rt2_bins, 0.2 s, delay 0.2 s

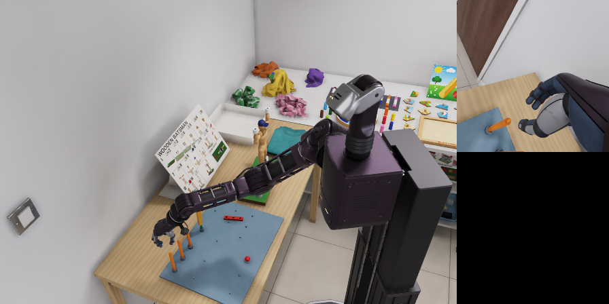R 635 -174 175, 0 0 -100, 100 -2 0, 25, tips 13 21 105, 20 58 105, 5 58 105, -8 34 56, -18 33 50. Base. Camera 392 758 1335, -1 -77 -63, -99 8 -8

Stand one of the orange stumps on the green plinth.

0 128 128 126 128 128 128 177 128 128 128 128 128 128 128 128 128 128 128 128 128 128 128 128 128 128
